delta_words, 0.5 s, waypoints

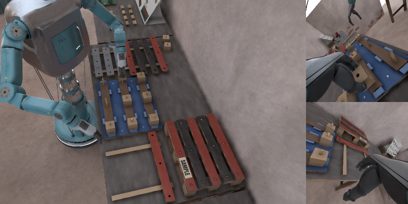R -258 1098 636, 0 100 0, 94 0 -35, 82, tips 15 -2 125, 21 95 126, 4 95 126. L -146 1123 1131, 1 100 -1, -21 1 98, 45, tips 15 -17 124, 21 -76 125, 4 -76 126. Base. Camera 1245, 4 78 63, 100 -5 0

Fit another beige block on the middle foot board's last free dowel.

R right 0 open 1t500500500i500500500m500500500 L down 50 tipaway 0 close 15t501480496i500510498m501510497 B500500500
